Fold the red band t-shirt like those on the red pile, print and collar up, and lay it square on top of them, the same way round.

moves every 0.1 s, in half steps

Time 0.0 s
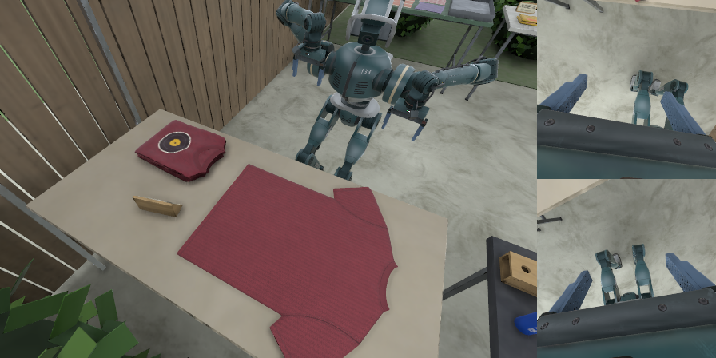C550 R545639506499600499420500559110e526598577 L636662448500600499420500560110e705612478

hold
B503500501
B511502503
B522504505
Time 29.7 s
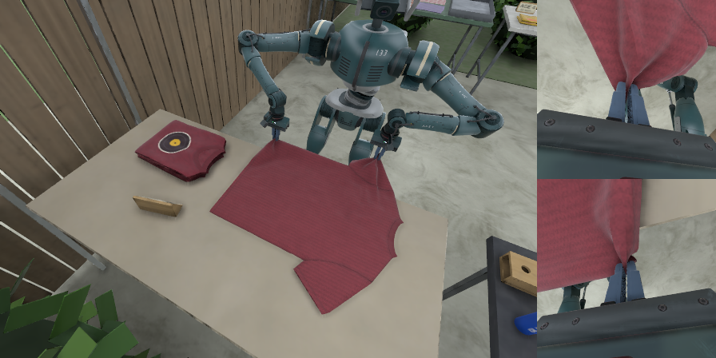C550 R514704484500600501412500547005e482618543 L629702452500600501412500548006e703641437

R495486491504500497500 L493460488504500497500
R494484489504500497500 L492454483505500498500
R493484488505500498500 L490452480505500498500
R492484485505500498500 L486450474505500498500
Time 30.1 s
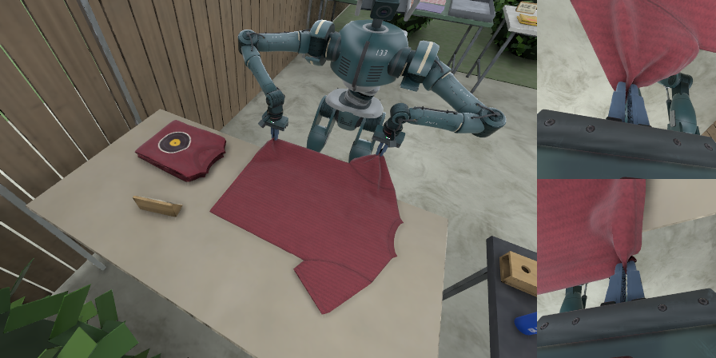C550 R513700481503600505412500547005e482617542 L627690448502600505412500548006e701637434

R492484485505500498500 L483448470506500496500
R490484484506500496500 L481448465504498495500
R489484482506500496500 L479450459504500495500
R490484480506500496500 L476454456506500496500
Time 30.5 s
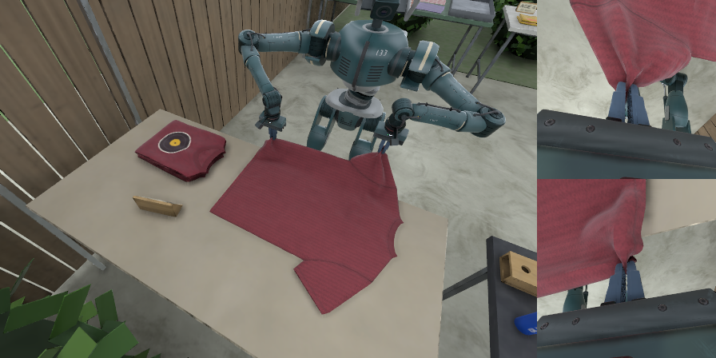C550 R511697477505599509412500547005e483616538 L623679440505599509412500547006e695634430

R490486480506500496500 L474456452506500496500
R489488477505500498500 L472460447506500496500
R487490476505500498500 L471466444506500496500e465482481
R487494476506500496500 L471472444506500496500e465468481
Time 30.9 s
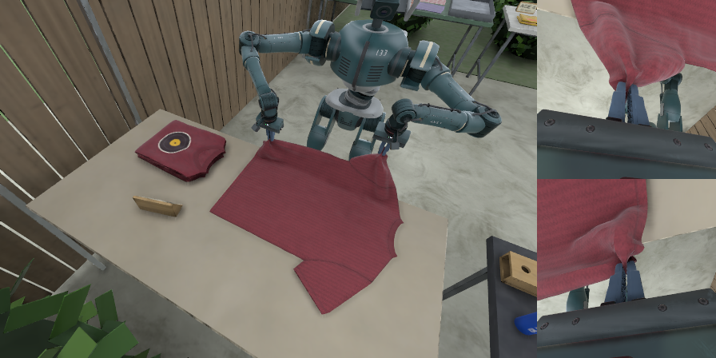C550 R508694473507599513412500547005e484615533 L617671429508599514412500547006e687631426

R488496479506500496500 L471476444505500498500e462456482
R488496479505500498500 L471482444504500497500e463462485
R488496479505500498500 L473488445504500497500e458478487
R490500480506500496500 L474492448505500498500e457484489
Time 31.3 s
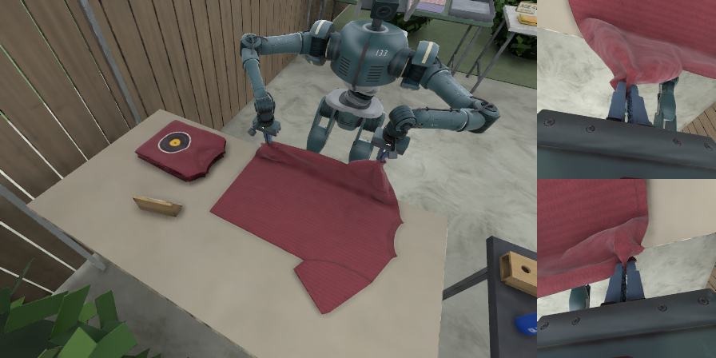C550 R505693467510598518412500547005e486616528 L610667416510598519412500548006e678623423

R491502482 L474496451504500497500e462478491
R492502485504500497500 L477498454504500497500e460484492
R492500485505500498500 L479500459e463494494
R493502486 L481504465503500499500e469498496
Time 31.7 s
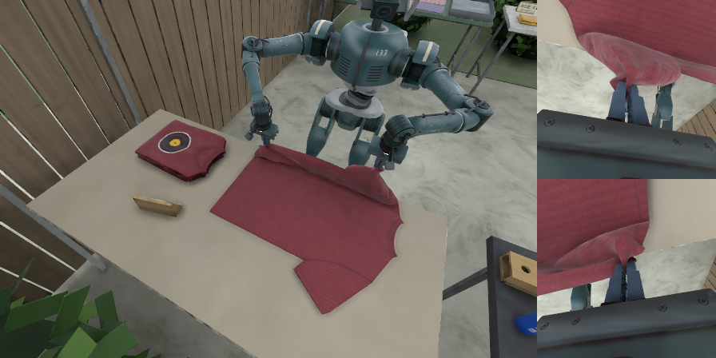C550 R503694464512597522412500548005e487617523 L606666408512597522412500548006e670620421

R494502489503500499500 L485506471
L492502485
L498502495
hold
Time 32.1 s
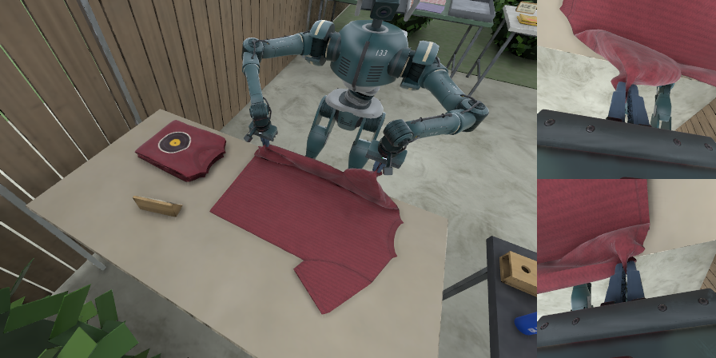C550 R503694463512597523412500547005e488617521 L604667404512597523412500548006e666620421

L500500500
hold
hold
R498500499
hold
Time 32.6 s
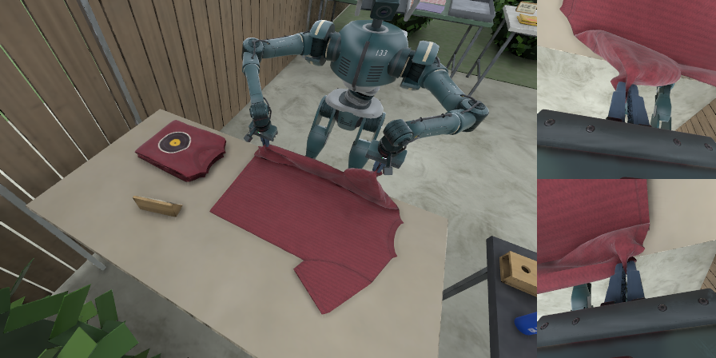C550 R503694463512597523412500548005e488617521 L604667404512597523412500548006e666620421

hold
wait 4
R501500503 L501500503 B501500500
R503500504 L502500505 B503500500
R504500506 L504500506 B504500500
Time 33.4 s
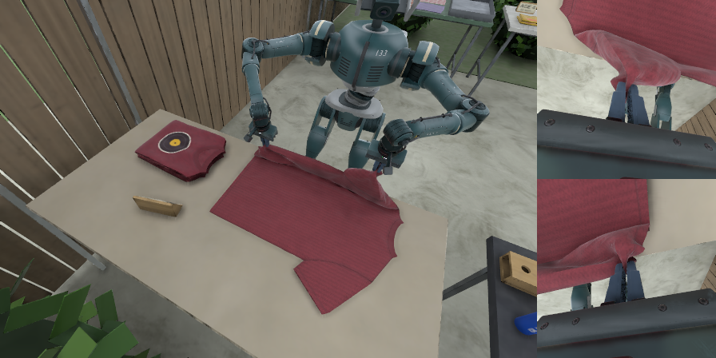C550 R503694463512597523412500548005e488617521 L604667404512597522412500548006e666620420

R505500509 L506500507 B505500500
R506500511 L506500511 B505500500
R506500511 L506500511 B506500500
R507500514 L507500514 B507500500
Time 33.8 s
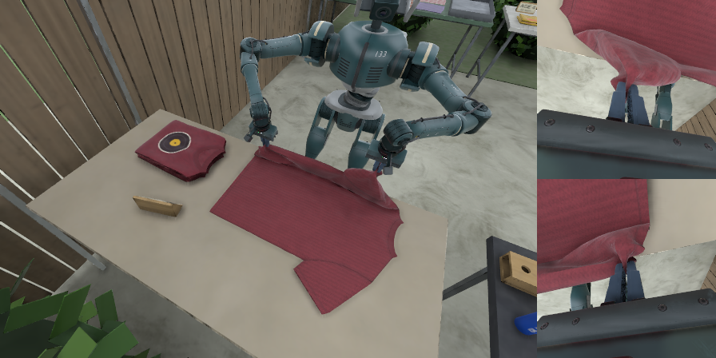C550 R503694463512597522412500547005e486617521 L604667404512597522412500548006e667621418

R507500514 L508500515 B509500500
R508500517 L508500517 B510500500
R509500518 L509500518 B510500500
R510500520e496490514 L510500520 B511500500
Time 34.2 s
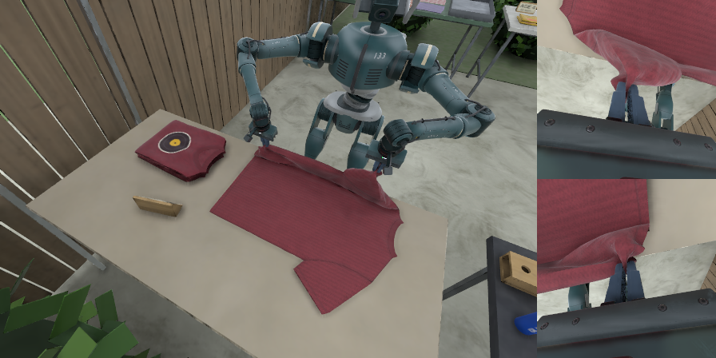C550 R503694463512597523412500548005e483617520 L604667404512597522412500548006e668621415

R511500523 L512498521 B512500500
R512500521 L512500521 B512500500
R511500523 L511500523 B513500500
R512498526 L513500524501498498500 B514500500
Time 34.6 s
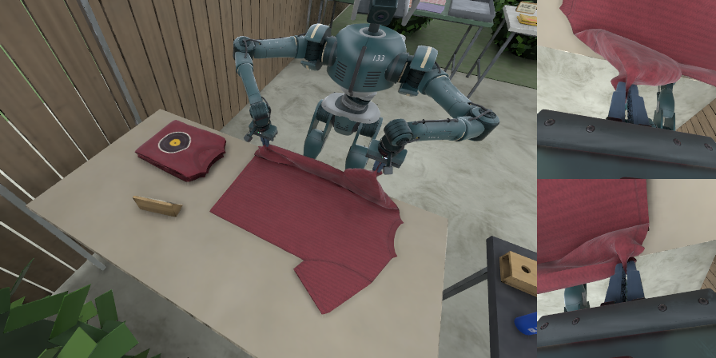C550 R503694463512597522412500548005e479615519 L604667404512597522412500548006e670622411

R512500526 L513500524 B514500500
R512500526 L514500526 B515500500
R516500527 L515498529 B515500500
R516500527 L515500529 B516500501
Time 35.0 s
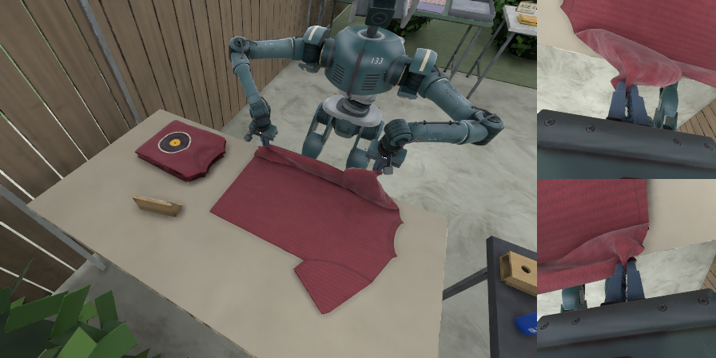C550 R503694463512597522412500548005e475615518 L604667404512597522412500547006e670622406

R515500529 L515500529502500501500 B516500501
R515500529 L515500529 B516500500
R517500530 L515500529e522494506 B517500500
R514500531e497494521 L515500529 B517500500
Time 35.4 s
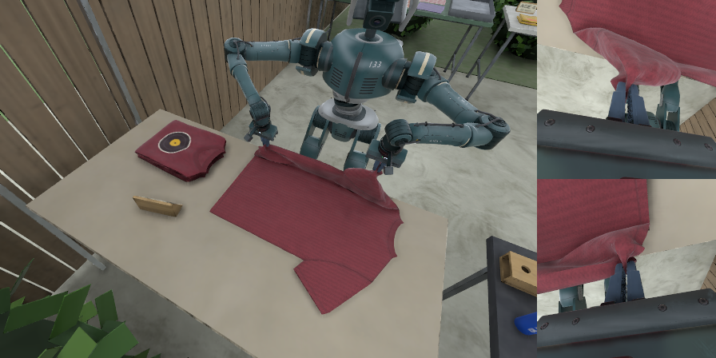C550 R503694463512597522412500547005e470616516 L604667404512597523412500547006e672622401

R514500531e497494521 L515500529 B517500500
R517500530502500501500 L516498532 B517500500
R517500530 L517500530 B517500500
R515500529 L516500527 B517500500
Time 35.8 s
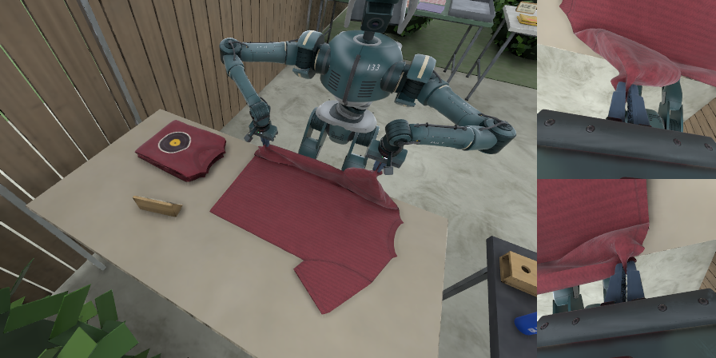C550 R503694463512597523412500547005e466615514 L604667404512597523412500547006e672621396

R514500531 L515498529 B517500500
R515500529 L515498529 B516500500
R515500529 L514500531 B516500500
R515500529 L515500529 B516500500
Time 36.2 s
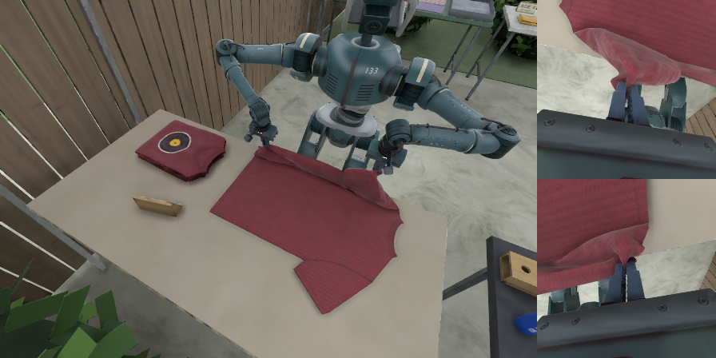C550 R503694463512597523412500547005e462616512 L604667404512597523412500547006e672621391

R513500528 L516500527 B516500500
R514500526 L514500526 B515500500
R514500526 L514500526 B514500500
R512500526 L513500524 B514500500
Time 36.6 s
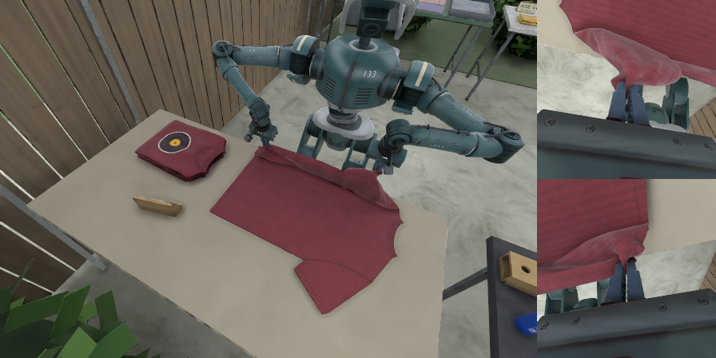C550 R503694463512597523412500547005e459617511 L604667404512597523412500547006e672621386

R511500523 L513500524 B513500500
R512500521 L511500523 B512500500
R512500521 L510498520 B512500501
R510500520 L510498520 B511500501
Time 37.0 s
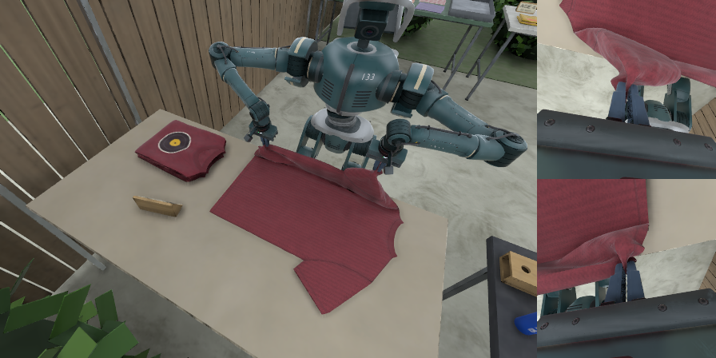C550 R503694463512597523412500547005e457617509 L604667404512597523412500547006e672621383

R509500519 L509500518 B510500500
R508500517 L508500517 B510500499
R508500515 L508500515 B509500500
R507500512 L507500512 B507500500
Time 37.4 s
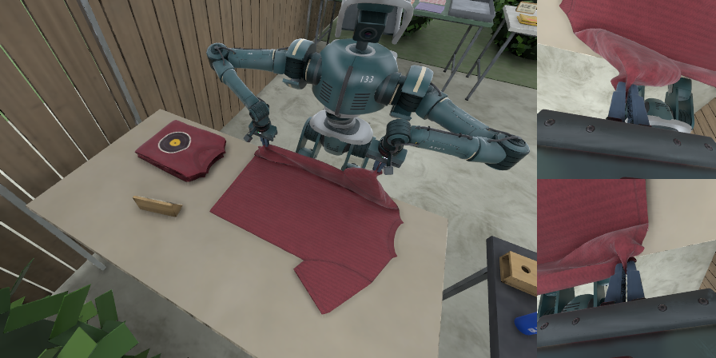C550 R503694463512597523412500547005e455618508 L604667404512597523412500547006e671621380

R507500512 L506498511 B506500500
R506500511 L504498511 B506500500
R503500508 L505500509 B505500500
R502500505 B504500500
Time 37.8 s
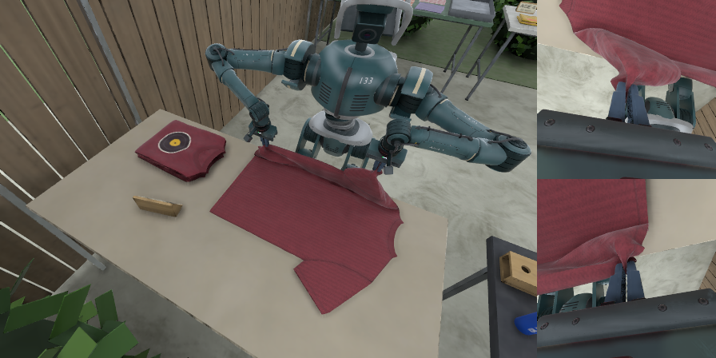C550 R503694463512597523412500547005e454618508 L604667404512597523412500547006e671621378

R502500505 L503500504
Re501492498 L503500504 B501500500
hold
hold
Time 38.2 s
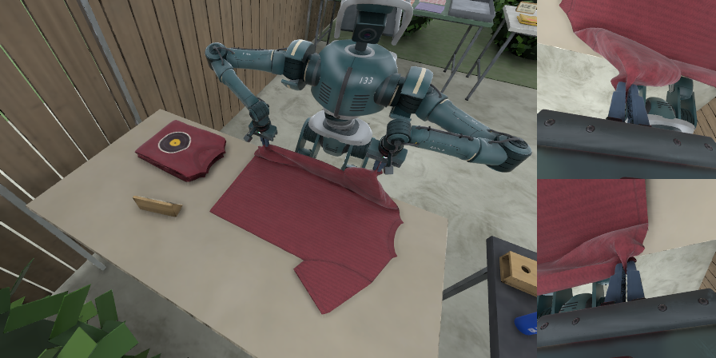C550 R503694463512597523412500547005e453617507 L604667404512597523412500547006e671621378

R500500500
hold
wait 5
R498502495503500499500 L493502490503500499500
R497502492504500497500 L488506479504500497500
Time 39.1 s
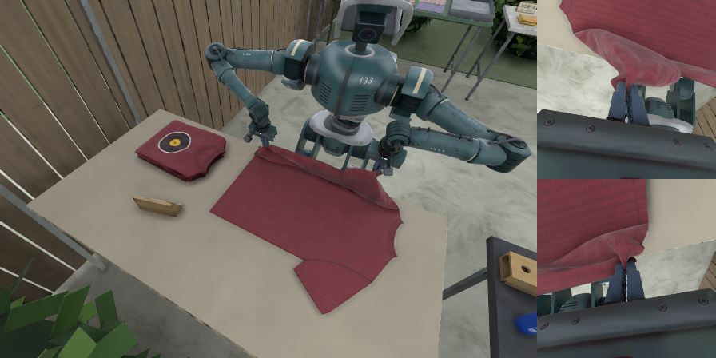C550 R503694462513596524412500547005e453617506 L603667403513596524412500547006e670621377

R494504489504500497500 L484510473505502498500
R494504489506500496500 L483510470505502498500
R493504486508500497500 L482512467506500496500
R493506486508500497500 L481516465506500496500
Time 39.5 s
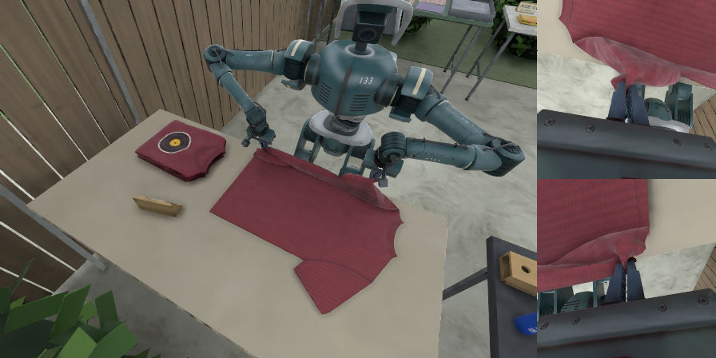C550 R501695459515595529412500547005e453617502 L599670396515595529412500547006e666623375

R493508486507500494500 L480522462507500494500
R492508485507500494500 L478524461509500495500
R492510485509500495500 L477528460509500495500
R492512483509500495500 L477532460509500495500
